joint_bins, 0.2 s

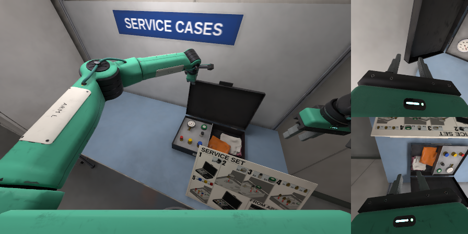R joints 112 93 -89 138 -83 100 -124, 366 -410 391, 19 -3 -98, 18 98 0, 39. L joints 98 -1 -100 56 -105 54 -46, 821 -123 360, 61 -23 -76, -71 27 -65, 47. Torso joints 780. Base. Head 0 46. Camera 136 -3 722, 70 0 -72, 0 -100 0

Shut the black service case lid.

128 128 128 128 128 128 128 90 121 119 128 108 131 124 116 109 128 128 128 128 128 128
